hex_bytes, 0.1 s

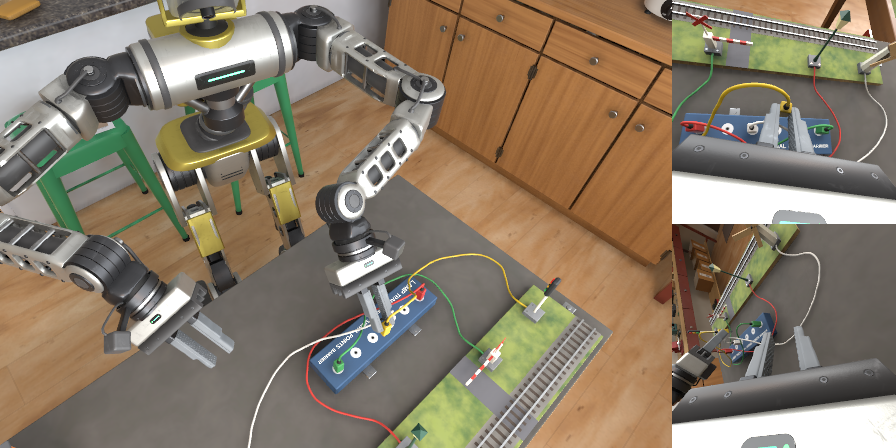R -158 649 276, 68 67 -29, -72 57 -39, 28. L 96 673 342, 35 73 -59, -84 -4 -55, 13. Base. Camera 780, 2 78 63, 100 -3 0

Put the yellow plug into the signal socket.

800800800800800800BF27828188137F580381EFFF800800800
